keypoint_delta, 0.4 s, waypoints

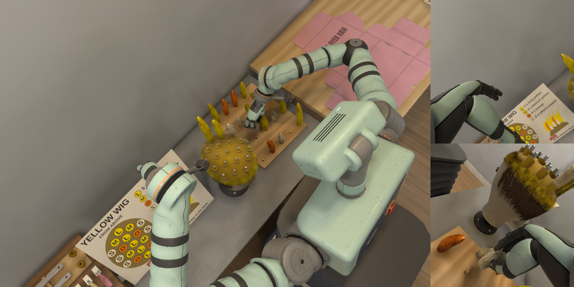R 12 1155 595, 0 100 0, -71 0 -71, 14, tips 13 27 104, 19 53 105, 5 54 105. L -217 762 251, 0 100 0, 79 0 -61, 81, tips 13 10 103, 18 -89 104, 3 -90 105. Base. Camera 1302, -11 91 41, 99 12 0

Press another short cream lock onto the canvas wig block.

R494400478492500489511500508t501521492i499491497m500488495 L500500500500500500500500500 B500500500
